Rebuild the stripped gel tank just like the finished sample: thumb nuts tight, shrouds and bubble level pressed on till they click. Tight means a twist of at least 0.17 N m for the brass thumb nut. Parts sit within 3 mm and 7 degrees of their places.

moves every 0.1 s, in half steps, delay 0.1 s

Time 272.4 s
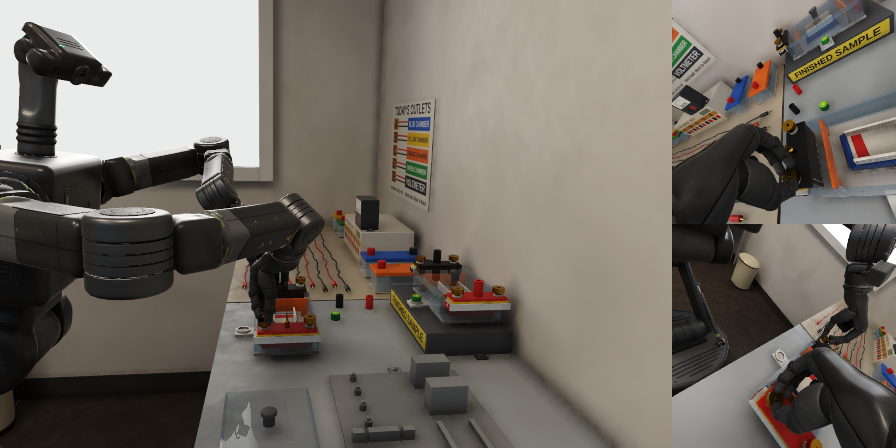C512 R470594470500600500462500592010t514533624i523558624m506560625r490540566l478539560e442543385 L462594531500600501409501459011t516467624i524440625m506443623r490460566l478461560e416529595

R500508500500598500500i500505502e466424466 L498508501498598501500m501494504e429514559
R500508500500588500500i501506502e475426486 L498508501498588501500t498499500m501493504e445514542
R498510499500580500500i501507502e484442496 L498508501498580501500m501492505e458508528
R498510499500576500500i501508502e491452506 L500508500499576502500m501491505
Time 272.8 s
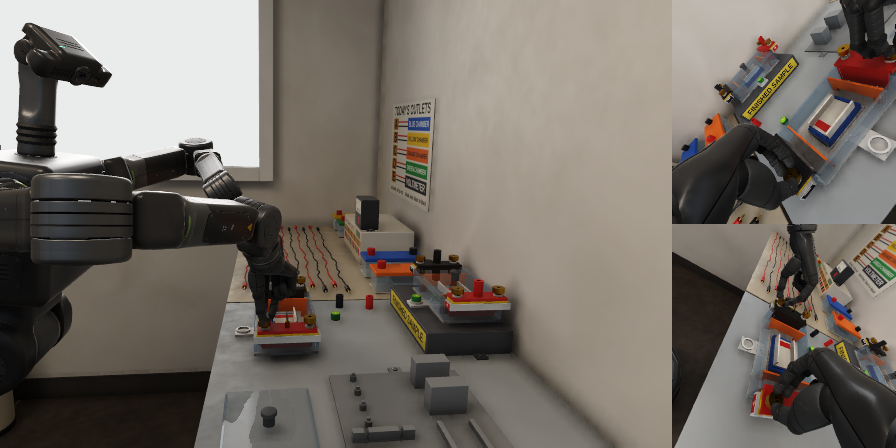C512 R470594471500600499526501597011t514533625i523557624m506560625r490540566l478539560e435531378 L461594532500600501403500524010t516466624i524440625m506444623r490460566l478461560e403530607

R498510499500574500500t502501499e502468514 L501508502498576501500m501490505
R498508501500576500500i502509502e509480518 L501508502498578501500t498501500m501488505
R498508501500578500500i502510503 L502508501498580501500m501486506
R501508502500582500500 L504508499498582501500m501485506e514544498
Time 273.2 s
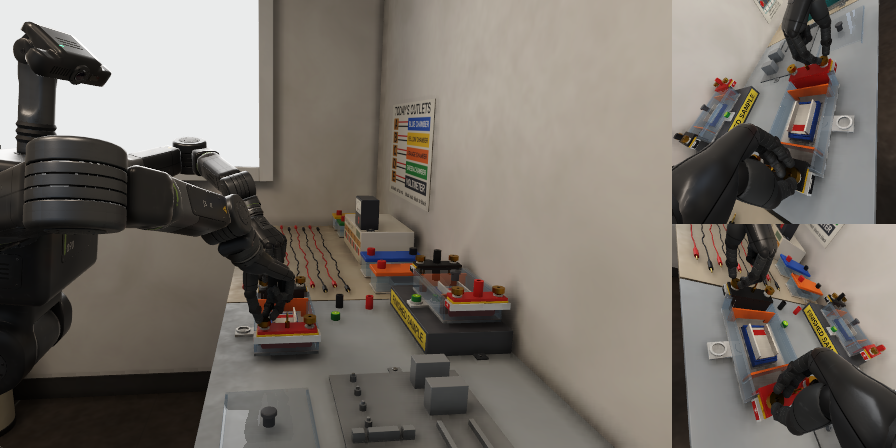C512 R470594470499600500568501573010t515533624i523557624m506560625r490540566l478539560e434524379 L461594532500600501426499567008t515466624i524440625m506445623r490460566l478461560e398530610

R501506502502588499500i501504501 L504508499498588501500m501484506e525572493
R499506502501592498500t503500501i499496499 L504508499498592501500m501483506e537576484
R497506503499600498500i499494498 L502508499498602501500m501482506
R497506505500612500500i499495499e550496607 L501508498498614501500t500500499m501481506
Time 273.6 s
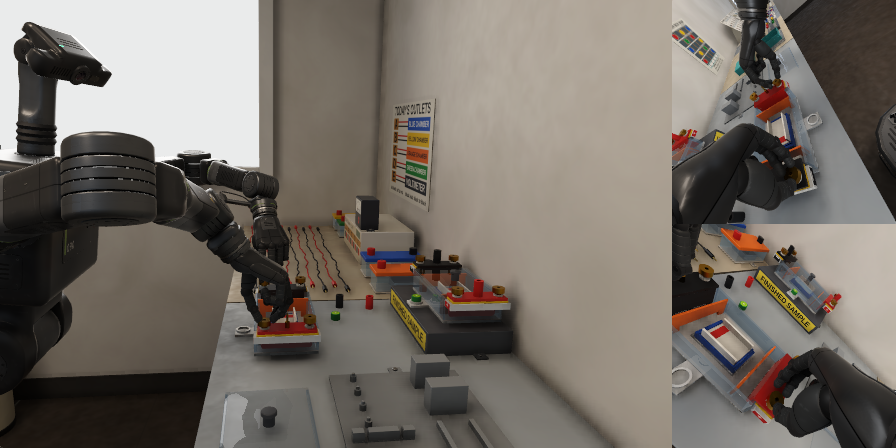C512 R470594470500600500597500525014t512534623i525565627m506560625r490540566l478539560e440523388 L462594532500600501473499596010t514467624i524439625m506444623r490460566l478461560e402540608

R499508504500622500500t506499501e547498620 L501510498499624502500t501500500m501482506
R499508504499626498500t507498502e540504616 L501510496499628502500m501482506
R497506503499598498500t508497502 L499510496499600502500i500501500
R497506503501554498500t509497502 L497510497501556502500
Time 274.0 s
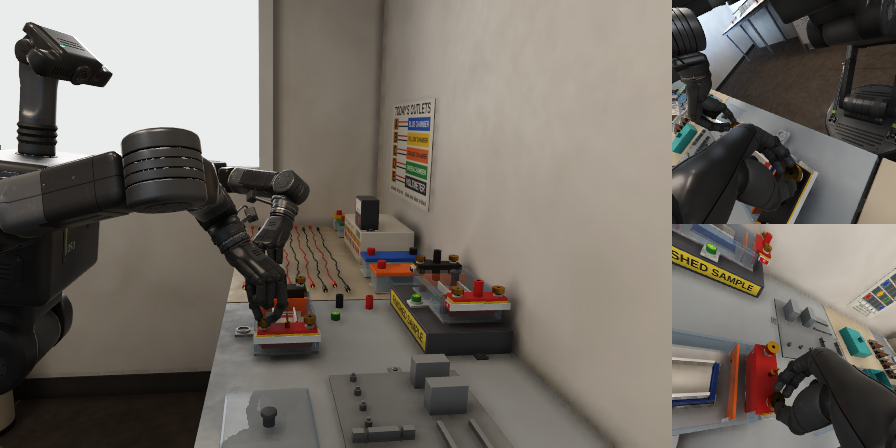C512 R470594470499600500587501451009t511536623i524560626m506560625r490540566l478539560e448523408 L462594532501600501547499588012t514467624i524439625m506441624r490460566l478461560e416545597

R499506502501518498500t510495502 Lm501483506
Rt510495502 L496510499500504500500m501483506
Rt510494502 Li500501500
Lm501483506
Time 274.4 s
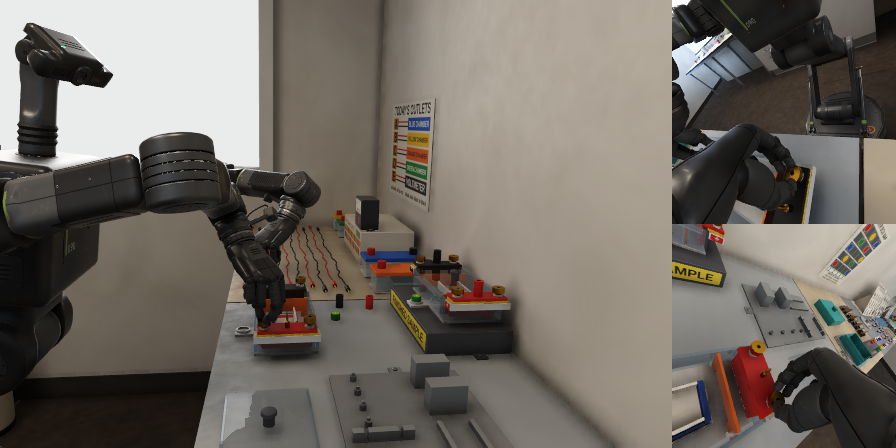C512 R470594470500600500573500432009t514536624i524560626m506561625r490540566l478539560e450524413 L462594532500600501567499574012t514467624i524440625m506440625r490460566l478461560e420545592

Rt508493502m500498500
Rt508493502
Rt508492502 Lm501483506
hold
Rt507489501i500503500m500501499 L496508501t501504500i500496500m501479506
R499500502t507482501i500508500m500508500 L496502501t501509500i500489500m501471504
R499494502502488499500t506477500i500510500m500512499 L496496499500490500500t500510500m501468503
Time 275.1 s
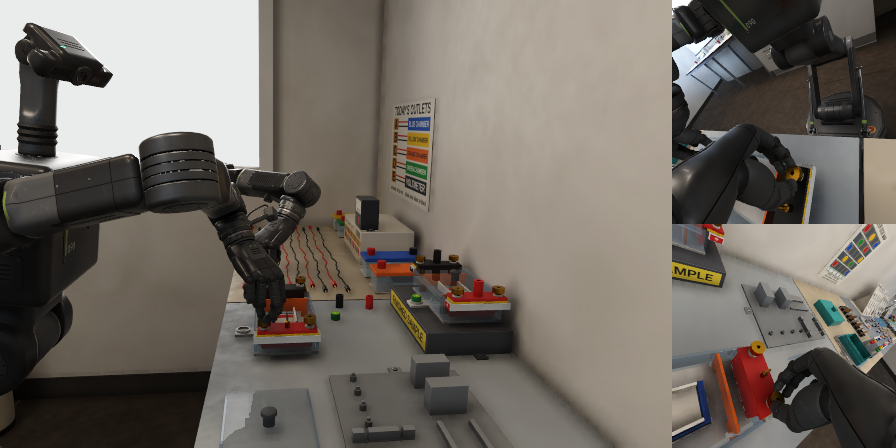C512 R470594470500600500573500432010t516535624i524561626m506561626r490540566l478539560e450524413 L462594532500600500567500574013t515467624i524440625m506440625r490460566l478461560e420545592

R498490501502448499500t498490499m500513500 L498490499499456498500i500491500m500499497
R498492499501408498500t494501499m500505500e475486424 L498490499499422498500i500497500m499514497e452490551
R495496497501386498500t493506500m500500501e464492400 L496496499500402500500m499517497e436490561
R495496497501382498500t495506500 L496496499500400500500
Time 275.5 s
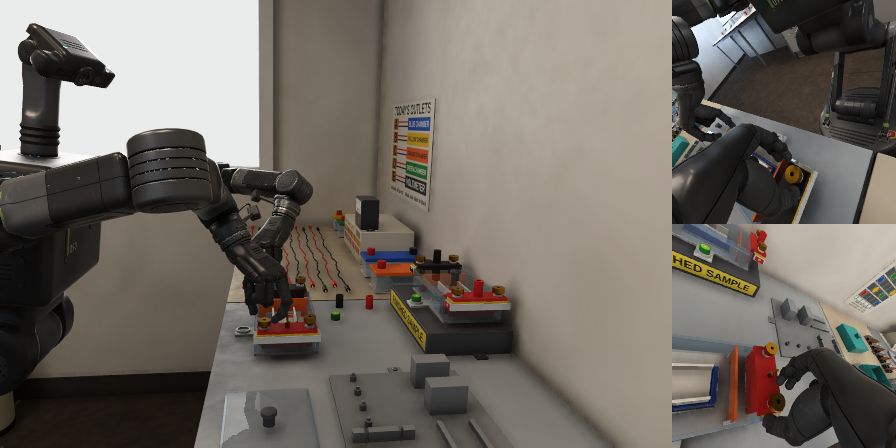C512 R470593471500600500594500465038t518518624i524570626m506573625r490540566l478539560e448522406 L462593532500600501539499592036t515477624i524429625m507423627r490460566l478461560e416545598

R497500497500380500500t498503500 L498500499499398498500
R499500496500384500500e448516400 L499498498499402498500e439480544
R501500498502392499500 L499498498498410499500
R499498498502402499500m500501500e459492447 L498498499498418501500
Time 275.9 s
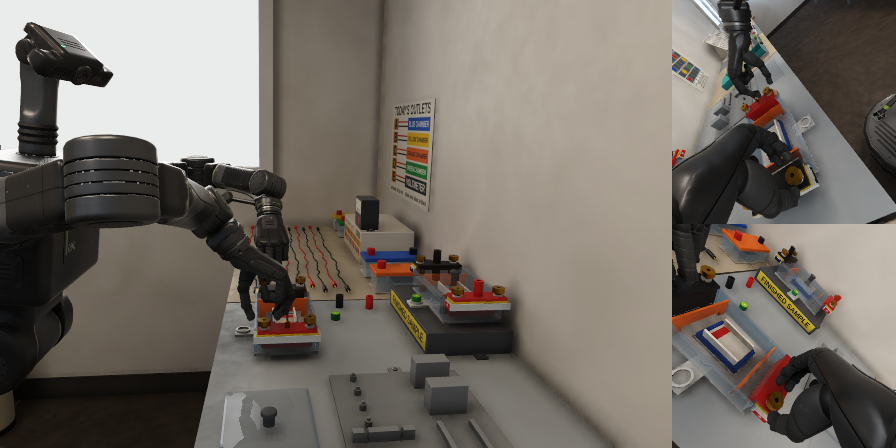C512 R470593470499600499591501541033t515522625i524571626m506570625r490540566l478539560e439524386 L462593532500600501474499597033t515477624i524429625m506429625r490460566l478461560e403542608

R499500498502412499500 L498500499498426501500
R502498499502420499500 L498498499498432501500
R502498499502426499500 L498498501500436500500
R502496499502426499500 L498498499500446500500
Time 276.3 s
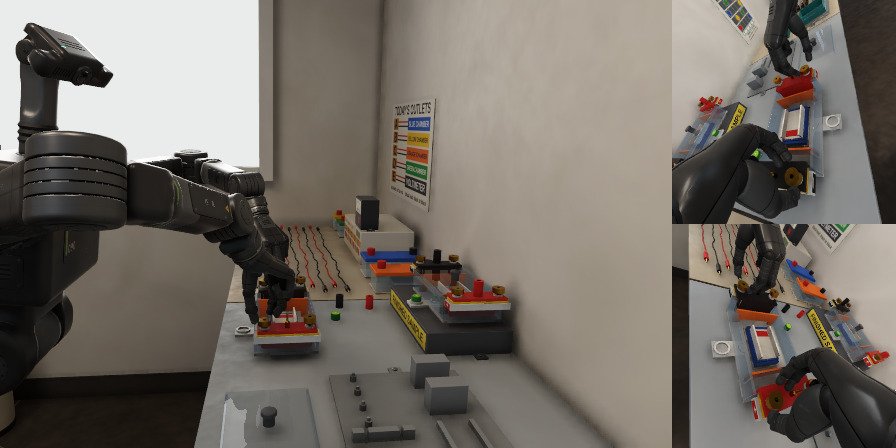C512 R470593470500600500554501584033t515523625i524571626m506571625r490540566l478539560e433523379 L461593532500600500432500573033t515477624i524429625m506429625r490460566l478461560e398538611

R500498500502424499500e514564498 L499498498500468500500
R500500500500420500500e522590504
R498500499500412500500e528594517
R498498499500398500500 L498498501
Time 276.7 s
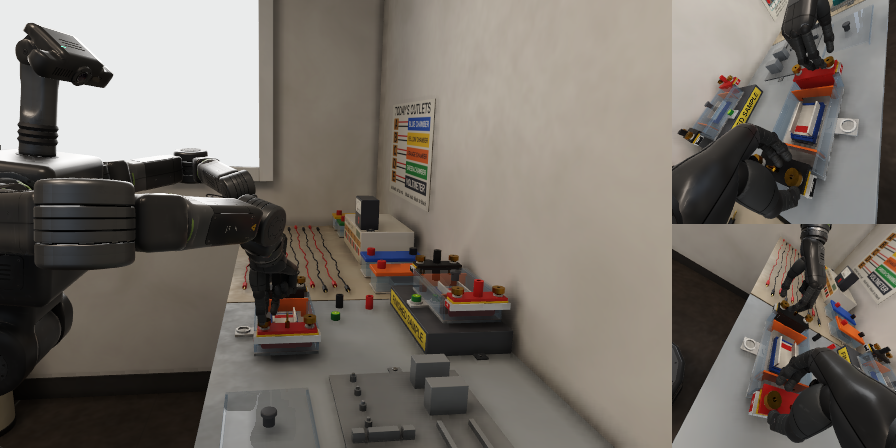C512 R471593470500600500507500600033t515523625i524571626m506571625r490540566l478539560e435534378 L462593531500600500419500559033t515477624i524429625m506429625r490460566l478461560e398537611

R498498501500386500500
R499498502502380499500
R499504502502400499500e542514578 L498506501
R498518501500440500500 L498518501e501518502
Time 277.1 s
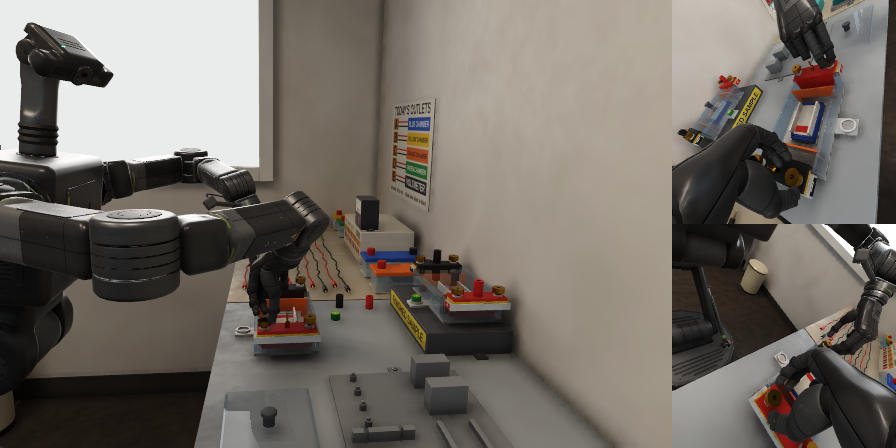C512 R471593470499600501438499578033t515523625i524571626m506571625r490540566l478539560e444544389 L462593532500600500419500559033t515477624i524429625m506429625r490460566l478461560e398537611

R498524499 L498524499
R497524497 L498520499
R499512498499500498500 L499510496
R499506498 L498504499
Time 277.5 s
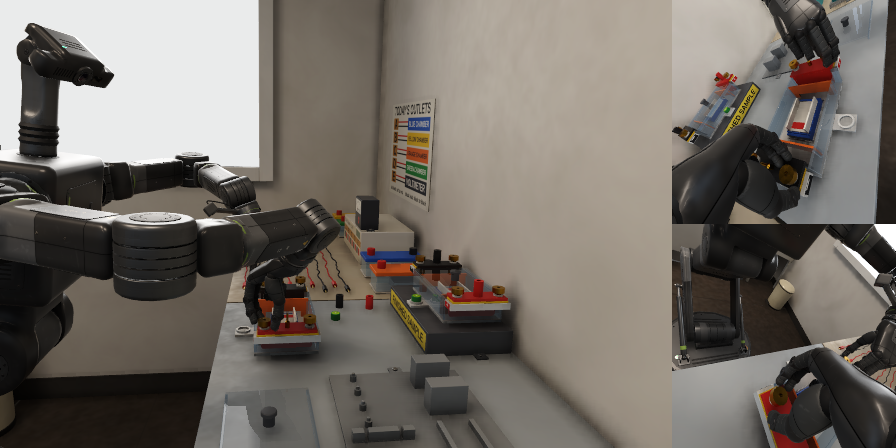C512 R470597470499600500426499567033t515523625i524571626m506571625r490540566l478539560e447546395 L461597532500600500419500559033t515477624i524429625m506429625r490460566l478461560e398540611

hold
L498500501
hold
Rt500503500i500497500m500498500 Li500501500
R496498499t500508500i500491500m500492500
R493498498500502500500t500512500i500488500m500488500
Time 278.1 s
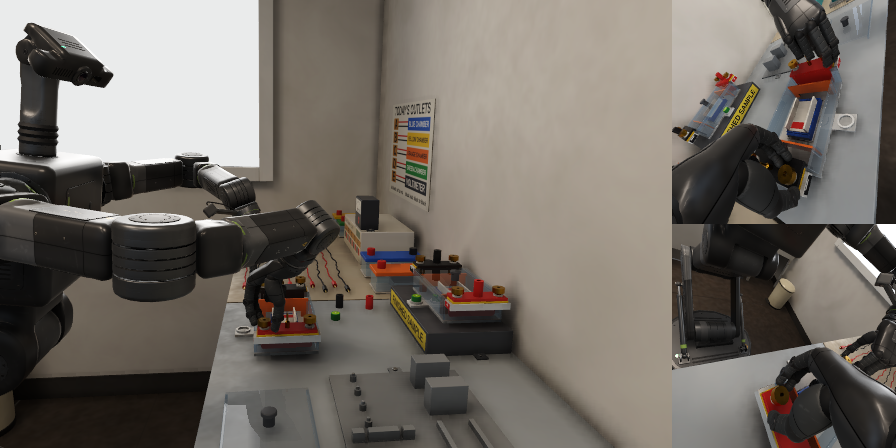C512 R471598470500600500426500567032t515523625i524570626m506570625r490540566l478539560e447546395 L461598532500600500419500559033t515477624i524429625m506429625r490460566l478461560e398540611

Rt500505499i500497499m500498499
Rt501513496i499495498m500497498r500500498l501500498
Rt503522492i498491496m500493496r500500497
R498498499500502500500t503524491i498489496m500490496l501500497
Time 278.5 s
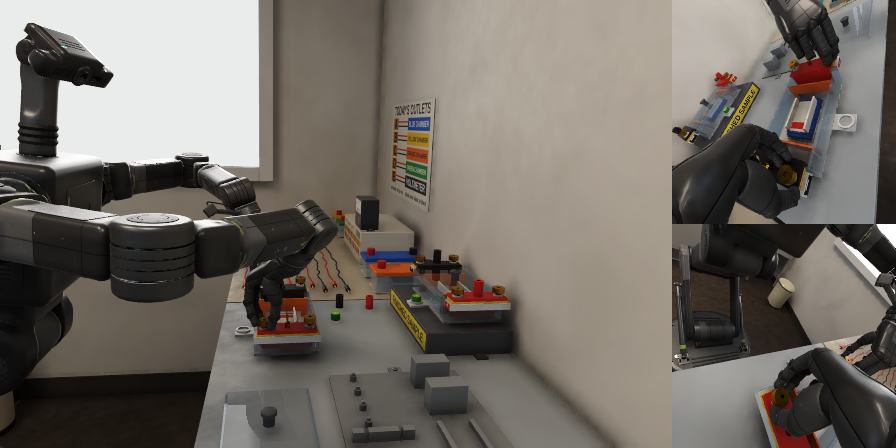C512 R470598470500600500426500568019t515530624i524563625m506564625r490540566l478539559e446546394 L462598532500600500419500559033t515477624i524429625m506429625r490460566l478461560e398540611

R498498501500514500500t503524491i498487496m500489496r500500497
R498498501500530500500r500500497l501500497
R496498499500540500500r500500497
R498498501500544500500m499489496r500500497l500500498e483492467
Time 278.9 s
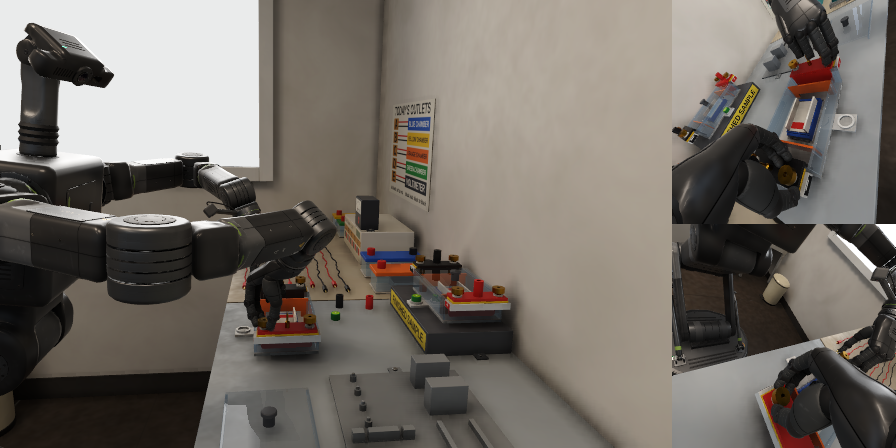C512 R470598470500600500432500574015t514532624i524562625m507563624r490540562l479539556e445546392 L462598531500600500420500559033t515477624i524430625m506429625r490460566l478461560e398540611

R498498501500544500500t506524491r500500497l500500498
R498498501500544500500
R498498501502542499500t508524491r500501498l500501498
R498498501502542499500
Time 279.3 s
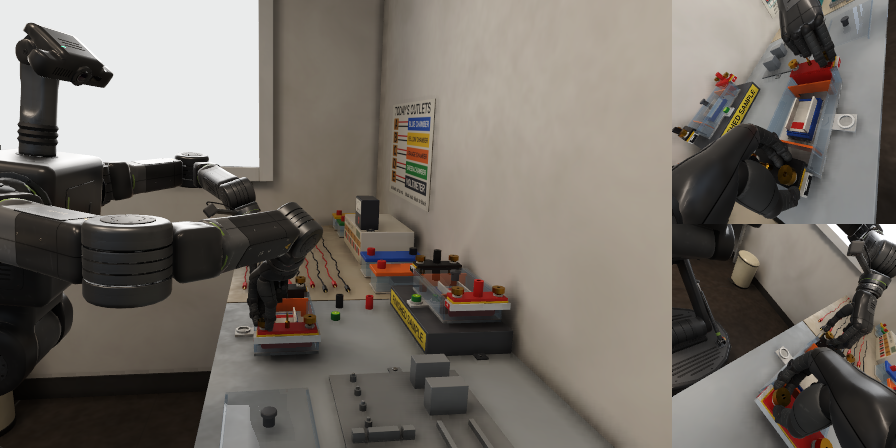C512 R470598470500600500456500590015t511532623i524561625m506562624r490540559l479539553e442545386 L462598531500600500419500559033t515477624i524429625m506429625r490460566l478461560e398540611

R498498501500544500500
R498498501500544500500t509524491r499501499l500501499e484482478
R498498501500544500500
R498498501499544498500
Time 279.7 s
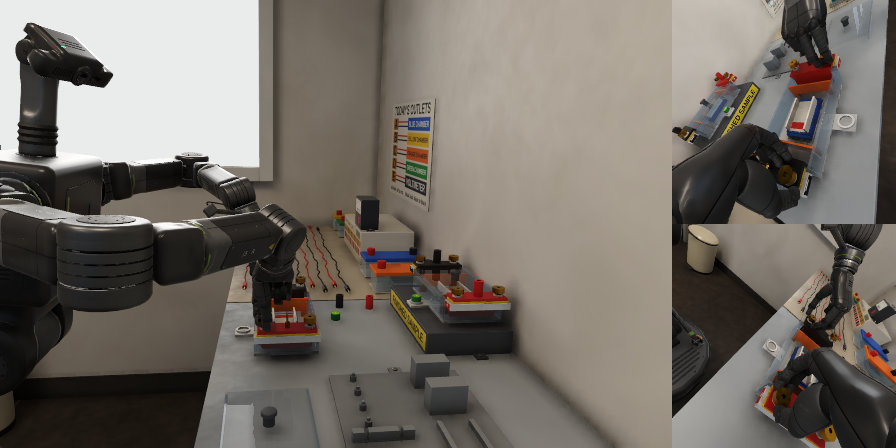C512 R470598470499600500483500599014t511532623i524561625m506562624r490541558l479541552e438544380 L462598531500600500419500559033t515477624i524429625m506429625r490460566l478461560e398540611

R498498501499544498500t510524491r500501499l500501499
R500498500500544500500 Li500499500
R500498500500544500500
R500498500500542500500t512524491m500489495r500501499
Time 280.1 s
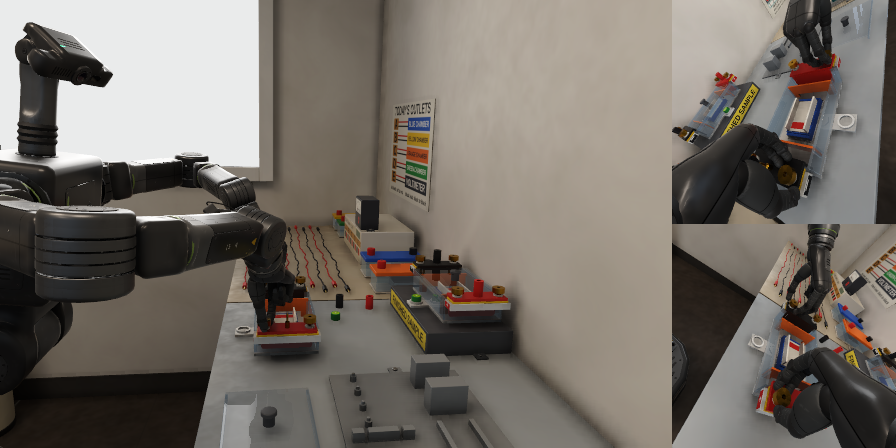C512 R469598470500600500512500599014t511532623i525561625m506562625r490542556l478542551e435541377 L461598531500600500419500559033t515477624i524429625m506429625r490460566l478461560e398540611

R498498501500530500500
R498498501
hold
Rt514525490i497488495
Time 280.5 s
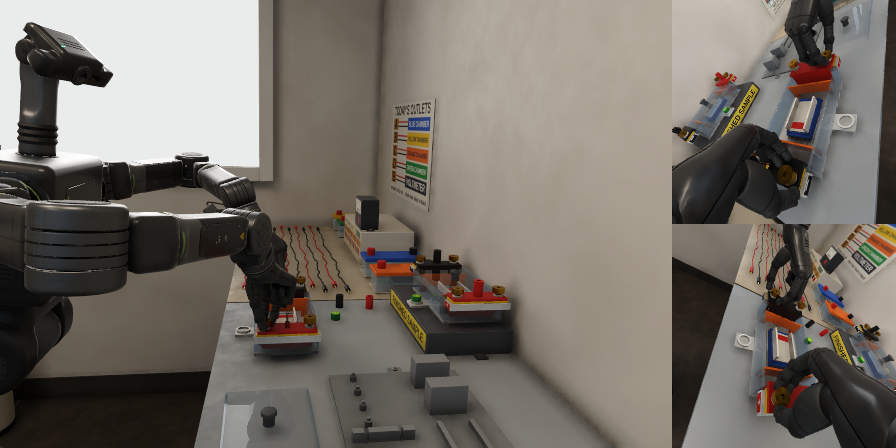C512 R470598470500600500531500595014t511532623i524561625m507562624r490543556l478542551e434539376 L462598531500600500419500559033t515477624i524429625m506429625r490460566l478461560e398540611

hold
hold
Rt508514496i498493498m499494498 Lt500495500i500504500m500505500
Rt500501500i500499500m500499500 L496498501t500489500i500510500m500510500
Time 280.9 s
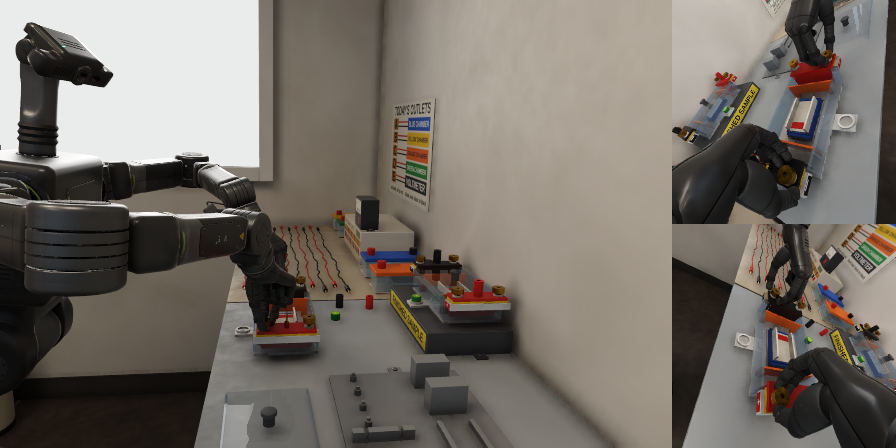C512 R470598470500600500531500595014t512532623i524562625m507562624r490543556l478542551e434539376 L462598531500600500419500559033t515477624i524429625m506429625r490460566l478461560e398540611

Rt499499500i501500500m500501500 Lt500488500i500512500m500512500
Rt499498500i500501500m500502500 Lt501498499i500500499m500500499
Rt500498500i500502500m500503500 Lt501491497i499499499m500501498r500500498l501500498
Rt500498500i499503500m500503500 L498500499502502499500t502481492i499504497m500506495r500500497
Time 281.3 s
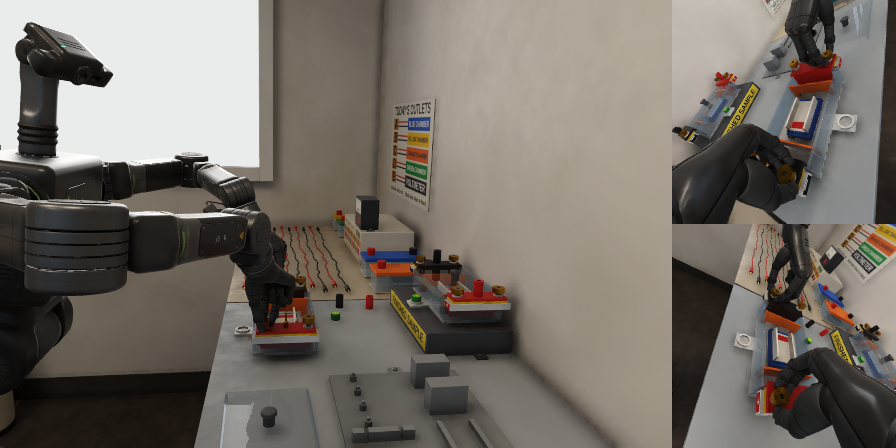C512 R470598470500600500531500595018t511530624i525563625m507563624r490543556l478542551e434539376 L461598532500600500419500559019t515471625i524437626m506437626r490460566l478461560e398540611

Rt502493500i500507500m500506500r500499502l500499501 L499496498499514498500t503476491i499509497m499510496l501500497
Rt503494500i499507500m500506500r500498506l501498505 L499496498499530498500i499509497r500500497l501500497
Rr500499505l500498504 L499496498500540500500t502478492i499511497m499512496r500500497
Rt502498501m500502501r500499503l501498504 L499496498500542500500i498511497l500500498
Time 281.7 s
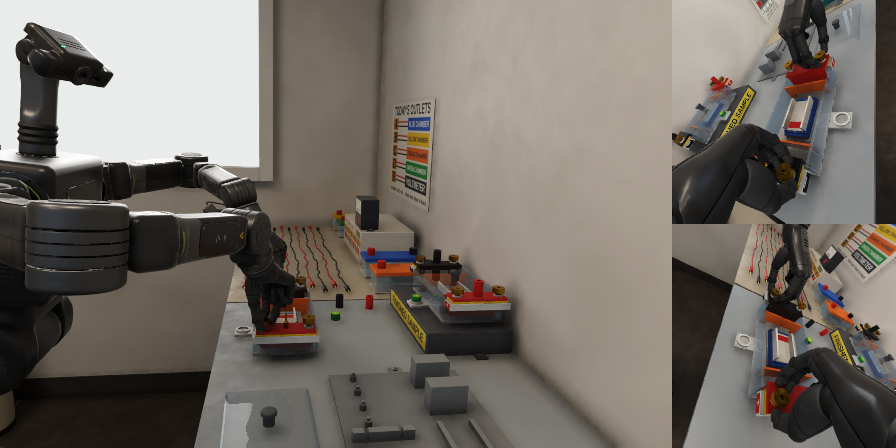C512 R470598470500600500531500595027t512526624i524568625m507567624r490542557l478542551e434539376 L461598532500600500423500564017t515468623i524436624m506436624r490460563l479461557e397540611

Rr500500502l500499504 L499496498500542500500t501478492i498511497r500500497l500500498
Rr500500502l501499504 L499496498500544500500t500478492l500500498
R498498499500492500500i500499500r500500502 L499496498500544500500
R498498499500486500500r500500502 L499496498500544500500t497478492r500499498l500499498
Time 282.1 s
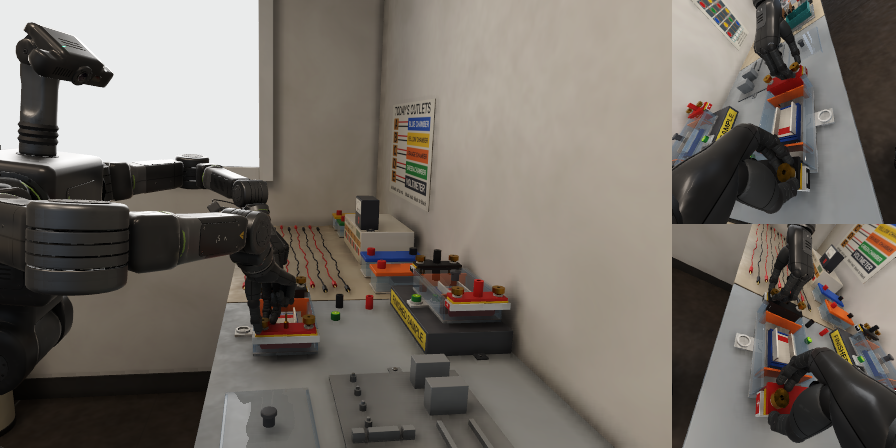C512 R470598470500600500532500595033t514522625i523571625m507570625r490541562l478539558e434539376 L461598532500600501446500584015t519467623i523437624m505438624r490460559l479461554e399542611

R499498498500488500500r500500502l500500501 L498496501500542500500
Rr500500502 L498496501500542500500t495478492
Rm500501500 L500496500500542500500r499499499l500499499
R498498501r500499501 L500498500500544500500e526504482
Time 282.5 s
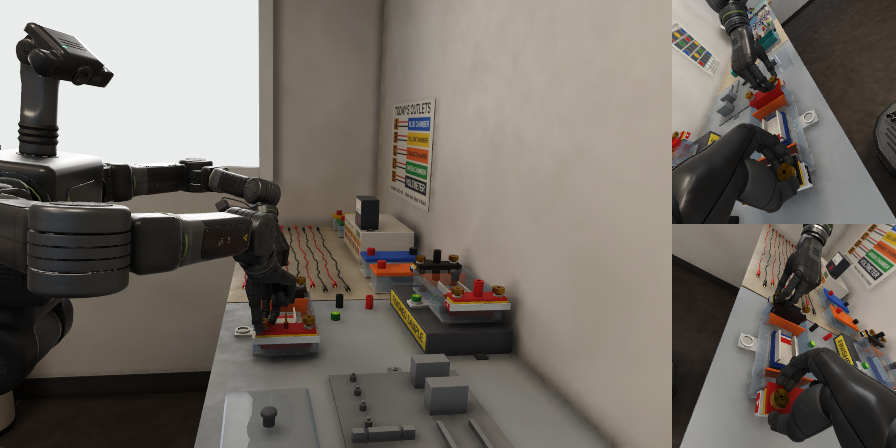C512 R470598470500600500525500597033t514522625i523570625m507570625r490541565l479539559e434539376 L461598532500600500472500596015t519467624i523437625m505438624r491459557l479460552e402544609

Rr500499501 L499498498499544498500t494479491r499499499l500499499
L498496499500542500500
L498498499500542500500
L498498501500540500500t494479491r500498499
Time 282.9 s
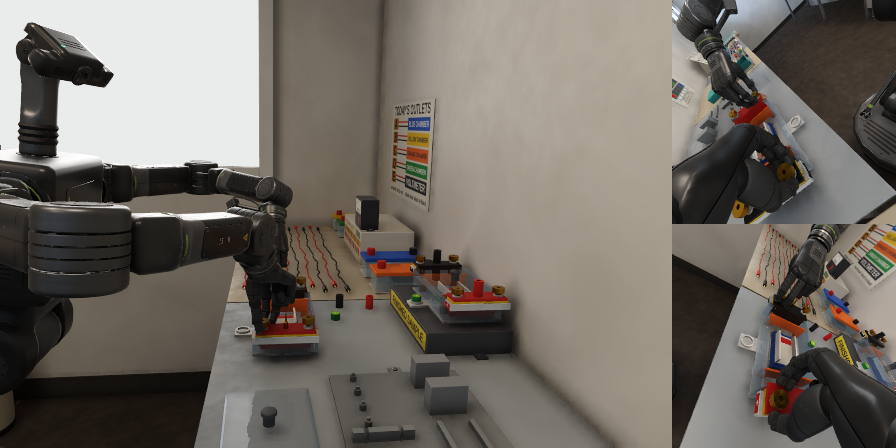C512 R470598470500600500525500597033t514522625i523570625m507571625r490540566l478539560e434539376 L462598532500600500496500600015t518467624i523437625m505438624r490458557l478459551e406545606

L498496499500528500500
hold
hold
hold
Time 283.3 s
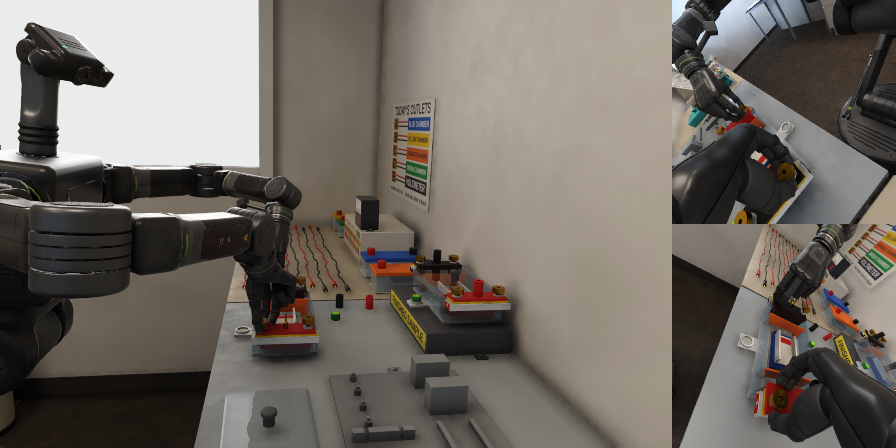C512 R470598470500600500525500597033t514522625i523570625m507571625r490540566l478539560e434539376 L462598532500600500519500598015t516467623i523437625m505438624r490457556l478459551e410547603

hold
R498498499
R497498497 L498494501
hold
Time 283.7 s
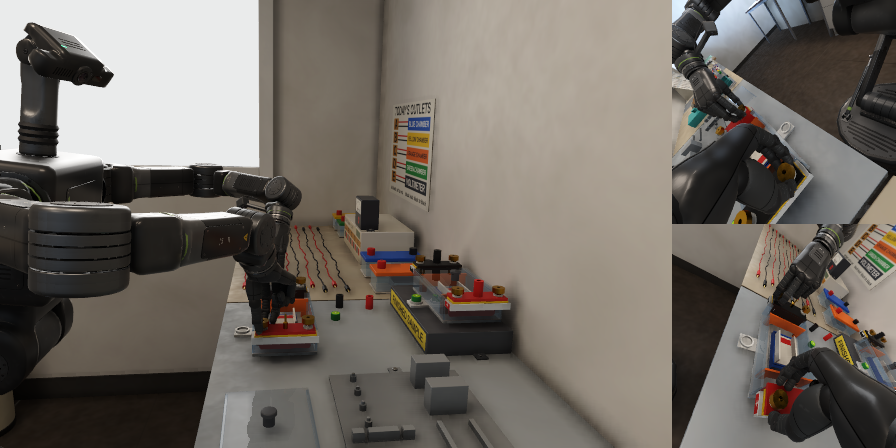C512 R470598470500600500525500597033t514522625i523570625m507571625r490540566l478539560e434539376 L461598532500600500519500598015t514467623i523437625m505438624r490457556l478459551e410547603

hold
Lt498480492i498512496m501511495
L498494499
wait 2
Lt499488496i499506498m500506497
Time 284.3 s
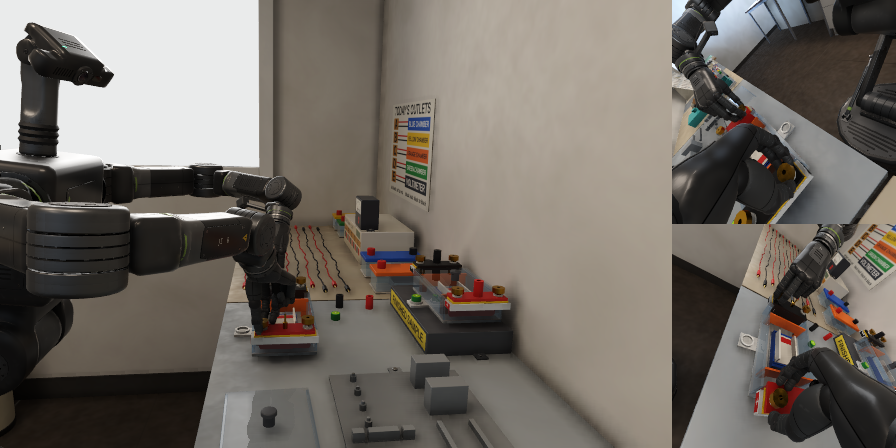C512 R470598470500600500525500597033t514522625i523570625m507571625r490540566l478539560e434539376 L461598532500600500519500598015t513467623i523437625m505437625r490457556l478459551e410546603

Lt500499500i500501500m500501500
Lt500501500i500499500m500499500
Lt500501500i500498500m500498500
Lt500501500i500498500m500498500
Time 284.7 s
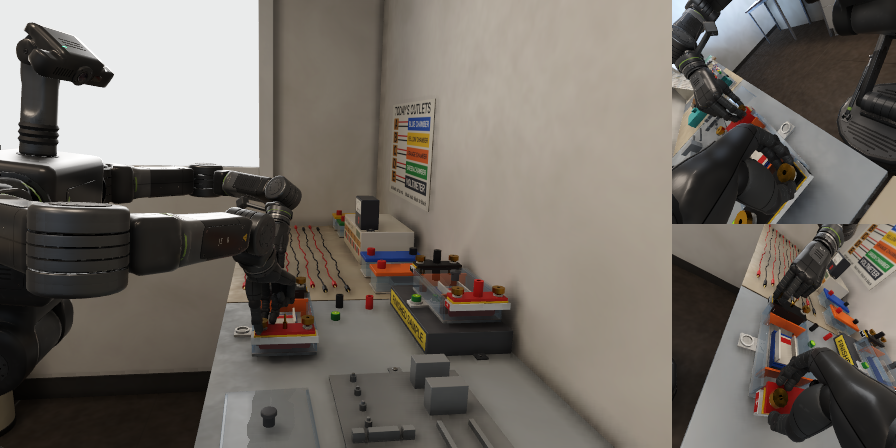C512 R470598470500600500525500597033t514522625i523570625m507571625r490540566l478539560e434539376 L461597532500600500519500598018t513469624i524436625m505436625r490457556l478459551e410546603

Lt500502500i500497500m500498500
Lt501506500i500494500m500494500r500501502l500501502
Lt501507500i500495500m501495500r500502506l501502505
Lr500501504l500501504
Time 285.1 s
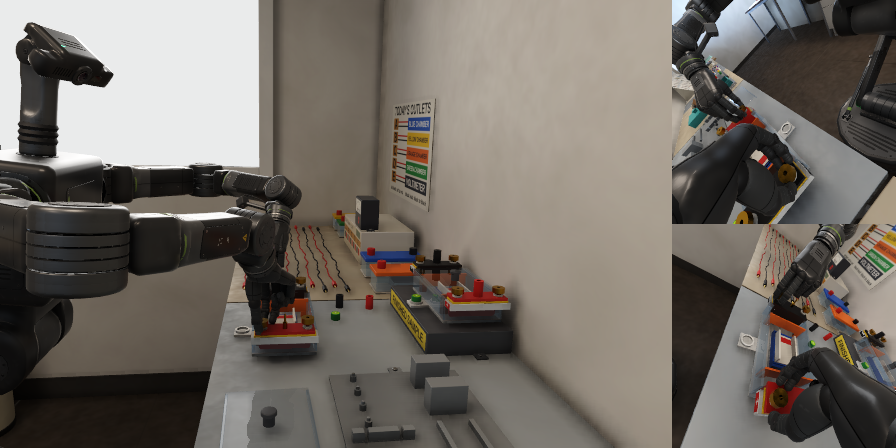C512 R470598470500600500525500597033t514522625i523570625m507571625r490540566l478539560e434539376 L461597532500600500519500598024t513472624i524433625m505433625r490457556l478459551e410546603

Lt501502500r500502506
L498498501502498499500r500501505l500500502
L498498501502492499500
L498498501500490500500
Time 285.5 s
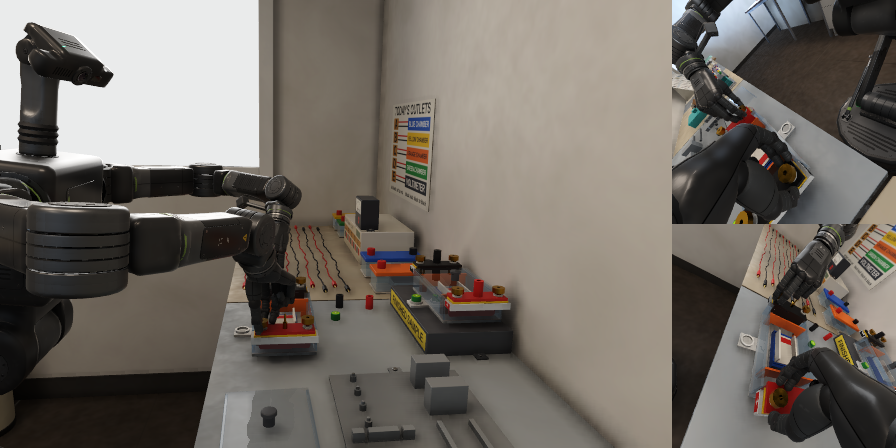C512 R470598470500600500525500597033t514522625i523570625m507571625r490540566l478539560e434539376 L461597532500600500519500598033t514477624i524429625m506429625r490459563l478460556e410546603

Lr500500501l500500502
hold
hold
Ll501500501
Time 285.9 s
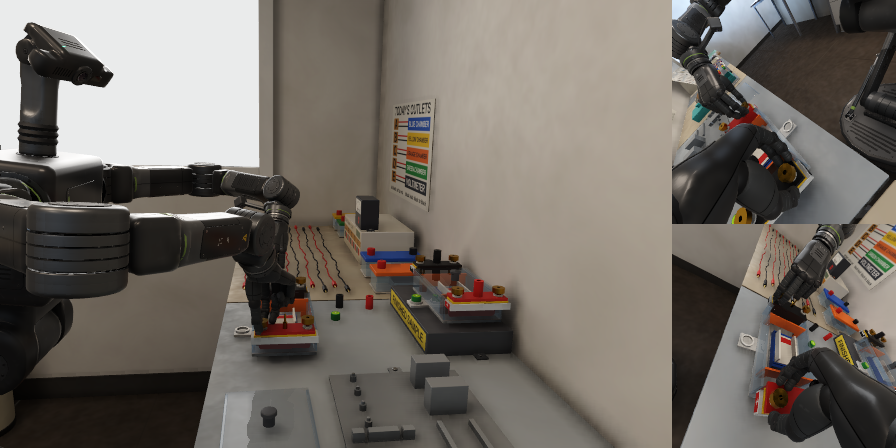C512 R470598470500600500525500597033t514522625i523570625m507571625r490540566l478539560e434539376 L461597532500600500514500599032t515477624i524429625m506429625r490459566l478460559e409546604

hold
L498500499
Ll500500501
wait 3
L499498498499502498500i500501500m500502500
L499498498499504498500t500494500i500506500m500507500
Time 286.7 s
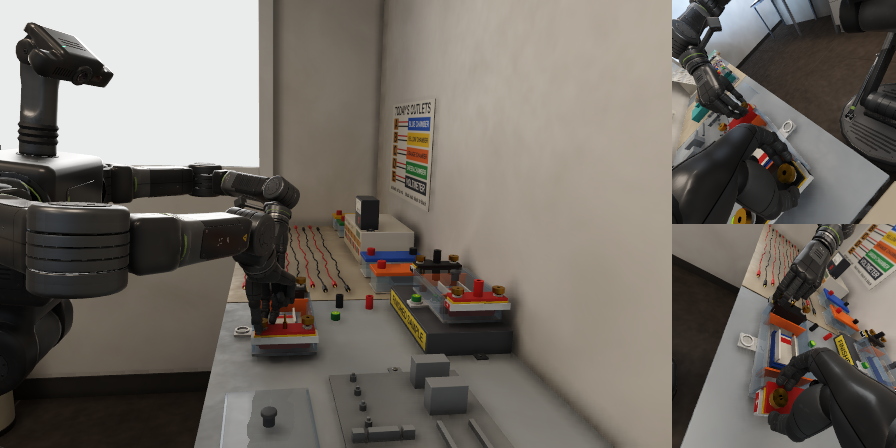C512 R470598470500600500525500597033t514522625i523570625m507571625r490540566l478539560e434539376 L461597532500600500514500599032t515477624i524429625m506429625r490460566l478461560e409546603

L499498498t500490500i500510500m500512500
L499498498500502500500t500490500i500511500
Lt500492500i500504500m500505500
L498498501500504500500t501497499i499501499m500502498
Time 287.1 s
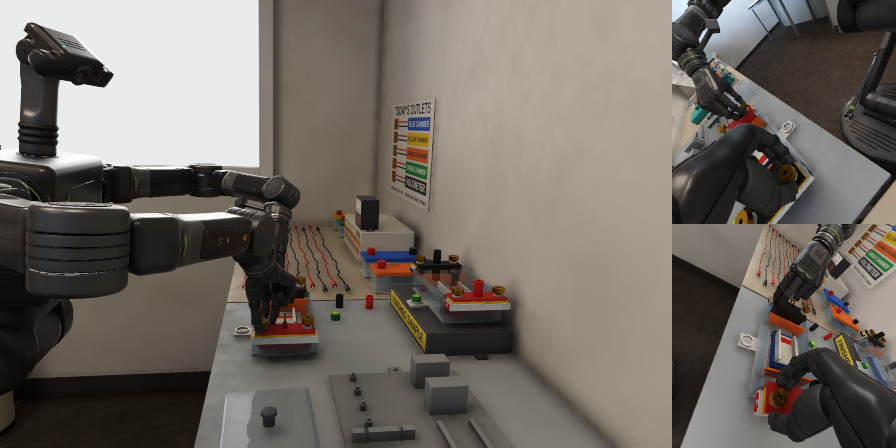C512 R470598470500600500525500597033t514522625i523570625m507571625r490540566l478539560e434539376 L462598531500600500516500599019t515471624i524436625m506437626r490460566l478461560e409547603

L498498501500514500500t502486495i498505498m500507496r500500498l501500498
L498498501500524500500t503476491i498511496m499512494r500500497
L498498501500532500500t503474490i498513496m499513494l501500497e522496482
Re500492500 L498496499500534500500t502474490i498514495m499514494r500500497
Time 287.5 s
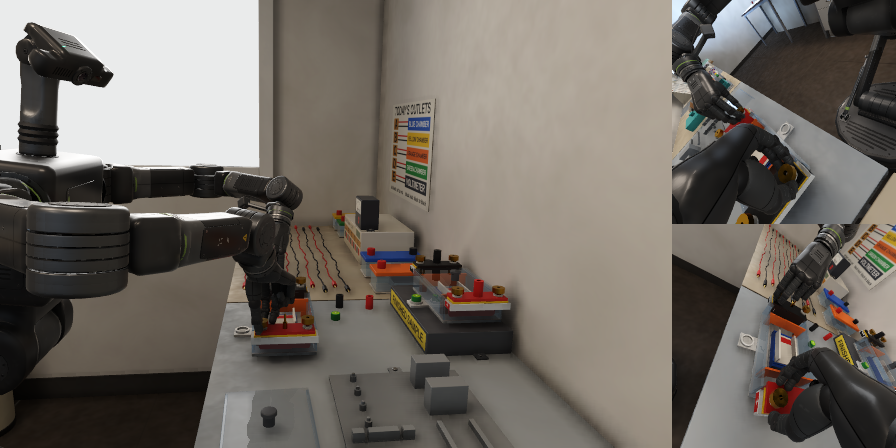C512 R470598470500600500525500597033t514522625i523570625m507571625r490540566l478539559e434540376 L462598531500600500524500597016t516469624i523437625m506439625r490460564l479460558e411547602

L498496499500534500500r500500497l500500498
L498496499500534500500t500475490l500500498
R496498501 L498496499500534500500t498475490r500500497l500500498
L498496499502532499500
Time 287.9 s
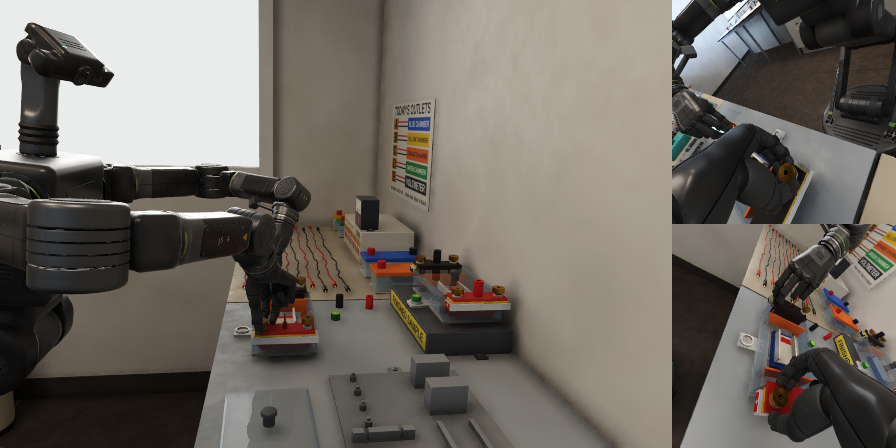C512 R470598470500600500525500597033t514522625i523570625m507571625r490540566l478539560e434538376 L462598531500600500545500589014t519468624i523438625m505441625r490460561l479460556e415547598

L496496499500522500500t496475490m501511495r500499497l500499498
hold
L496496501t494475490m501510496r500499498l500499498
hold
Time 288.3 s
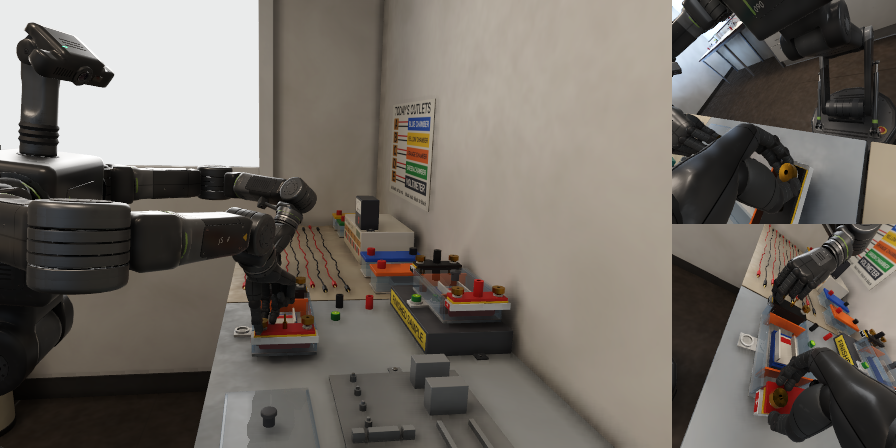C512 R470598470500600500525500597033t514522625i523570625m507571625r490540566l478539560e434538376 L462598531500600500558500582014t520468624i523438625m505441625r490459558l478460553e418547595

Lt494475490r500499499l500499498
Lt496487496i499507498m500506497l500500499
Lt501500500i500501500m500501500r500500501l500500501
Lt500501500i500499500m500499500r500501501
L498498501t500501500i500498500m500498500
Lt499501500i500498500
Lt499502500i500498500m500497500
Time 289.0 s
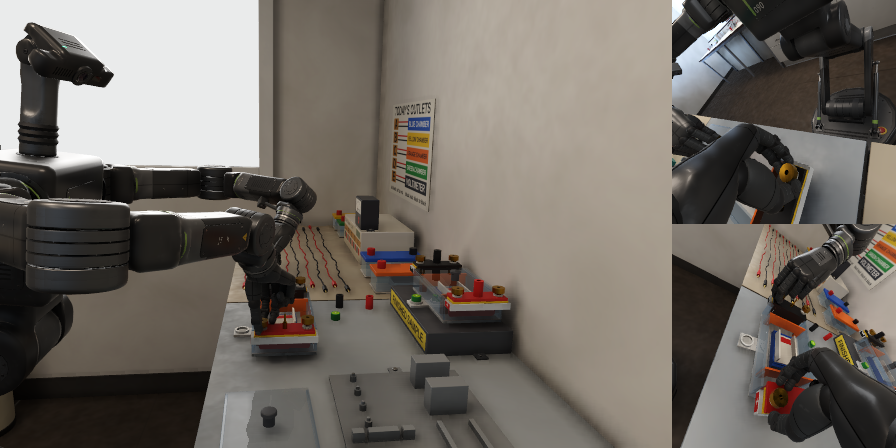C512 R469598470500600500525500597033t514522625i523570625m507571625r490540566l478539560e434538376 L462597531500600500558500581019t520471624i524435625m505438626r490459558l478459553e418547595

Lt497507500i500493500m501490500r500500502l500500502
Lt497507500i500494500m501489499r500501504
Lt497504500i500496500m501492499l501502503
Lt498501500m501498500l501502503
Lr500500502l500500503
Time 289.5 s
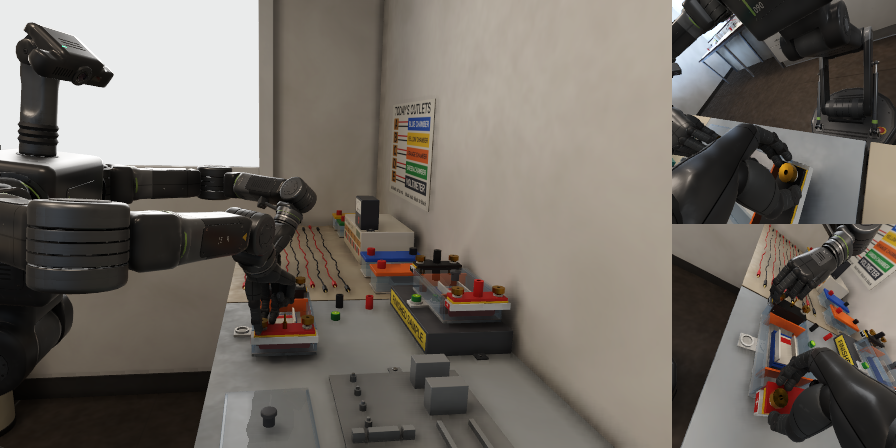C512 R469598470500600500525500597033t514522625i523570625m507571625r490540566l478539560e434538376 L462597531500600500558500581033t517477624i524429625m506429625r490460561l478459554e418547595

Lt499500500r500500502l500500503
Lm500501500r500500502
Lr500500502
Lr500500502l500500501
hold
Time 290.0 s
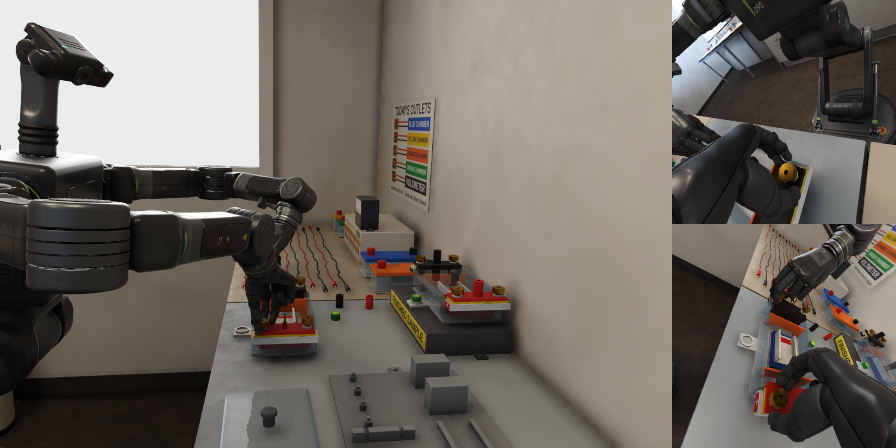C512 R469598470500600500525500597033t514522625i523570625m507571625r490540566l478539560e434538376 L462597531500600500558500581033t515477624i524429625m506429625r490460565l478461559e418547595

hold
R498482501 L498484501
R500468500 L500470500
R509454502 L506456500502496499500
R523454502 L515456502502490499500
